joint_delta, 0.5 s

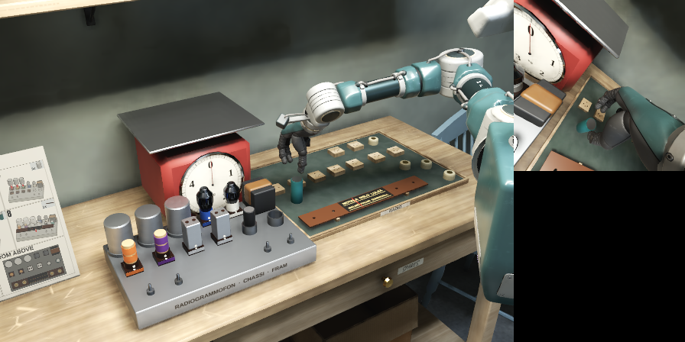R joints 98 82 -105 113 51 -76 82, 496 -417 135, 0 0 -100, 72 -70 0, 46, tips 15 17 125, 24 77 125, 7 78 126, -10 40 66, -21 39 60. Torso joints 727. Base. Camera 233 736 779, 26 -83 -49, -96 -28 -3

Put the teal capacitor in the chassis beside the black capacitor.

R477512485492473538508501t500500500i500500500m500500500r500500500l501500499 B500500500
